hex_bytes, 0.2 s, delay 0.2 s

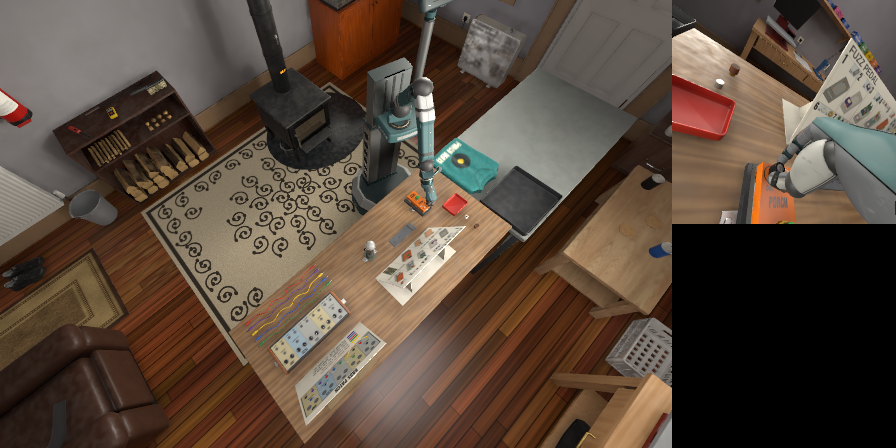R 406 1475 802, 0 100 0, 21 0 -98, 4, tips 15 34 124, 16 62 125, 7 44 63. Base. Camera 1551, -7 90 42, 100 7 0

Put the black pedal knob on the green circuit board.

800800800800800800FFF800800800800800800800800800800800800
